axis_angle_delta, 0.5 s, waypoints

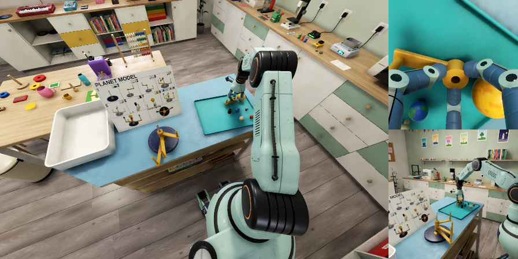R 544 -308 42, 0 -1 -100, -10 -100 0, 22, tips 0 -16 146, 18 11 146, -16 11 146. Base. Camera 36 185 705, 48 -19 -86, -36 -93 0

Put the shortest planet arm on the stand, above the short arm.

position: -1.7 8.0 4.8; rotation: 0.01 0.02 1.00 11.3; gripper: 2.0; thumb: 0.0 2.8 -1.8; index: -3.6 -2.1 -2.9; middle: 3.6 -2.1 -2.9
